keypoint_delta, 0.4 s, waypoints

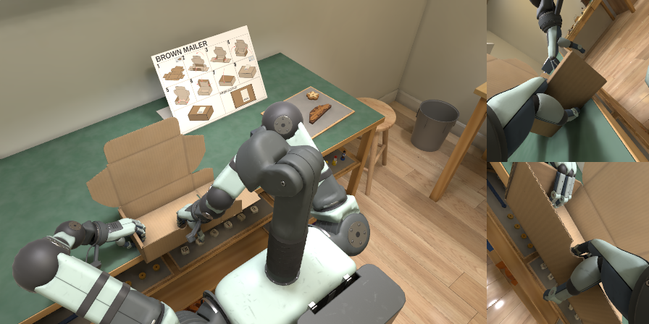R -144 938 679, 2 100 -2, -75 3 66, 77, tips 13 -8 103, 17 83 106, 3 80 104, -10 77 102. L -294 938 639, 22 96 18, -77 29 -57, 15, tips 13 -29 103, 18 -56 104, 4 -57 105, -10 -58 102. Base. Camera 1753, 1 70 72, 100 -1 0

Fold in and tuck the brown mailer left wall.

R497511504506495495513504489t500500500i500499501m500496502r500500500 L497503502512495509490503492t501491498i500504499m500500500r500501500 B500500500
